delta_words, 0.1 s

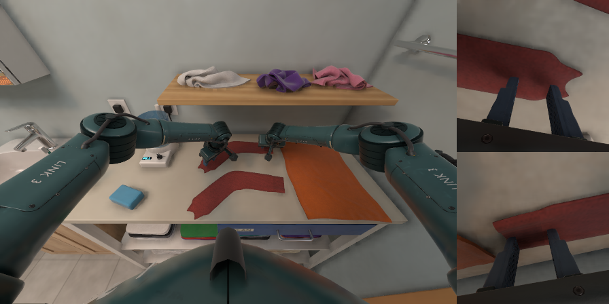R 196 504 584, 6 82 57, -100 0 9, 36. L -86 498 477, -29 93 25, -67 -1 -74, 36. Base. Head 0 43. Camera 1404, 0 68 73, 100 0 0

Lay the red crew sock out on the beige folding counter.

R down 1 L down 2 B500500500
